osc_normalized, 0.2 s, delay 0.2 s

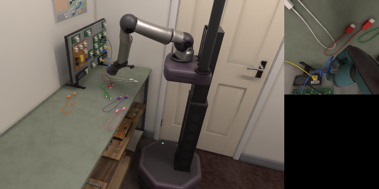R 562 -195 962, 52 -85 -6, 24 21 -95, 1, tips 14 36 124, 16 59 125, 7 45 63, -10 43 56, -22 42 51. Base. Camera 144 1252 1667, 9 -84 -53, -99 -15 7

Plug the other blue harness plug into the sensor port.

[0.232, -0.066, -0.048, -0.100, 0.106, 0.132, 0.99, 0.007, 0.033, -0.013, 0.012, -0.027, -0.013, 0.000, 0.000, 0.000, 0.000, 0.000, 0.000, 0.000, 0.000, 0.000, 0.000, 0.000, 0.000]
